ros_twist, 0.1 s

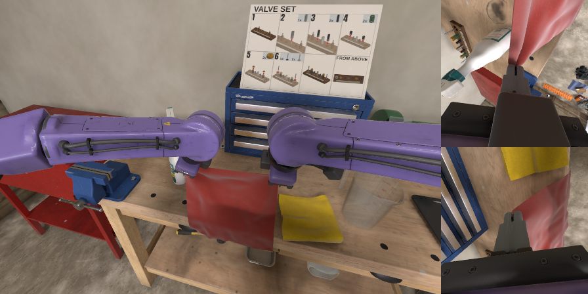R 534 -60 1083, 50 -5 -87, -86 7 -50, 2. L 545 183 1072, 48 37 -80, -88 14 -46, 2. Base. Head 10 35. Camera 137 16 1436, 81 14 -57, 18 -98 0

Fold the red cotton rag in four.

right_twist: {linear: {x: 0.094, y: -0.010, z: -0.035}, angular: {x: 0.00, y: 0.00, z: 0.00}}
right_gripper: {position: 0.000}
left_twist: {linear: {x: 0.087, y: -0.009, z: -0.033}, angular: {x: 0.02, y: 0.02, z: 0.06}}
left_gripper: {position: 0.000}
cmd_vel: {linear: {x: 0.000, y: 0.000}, angular: {z: 0.00}}
head: {pan: 0.00, tilt: 0.00}
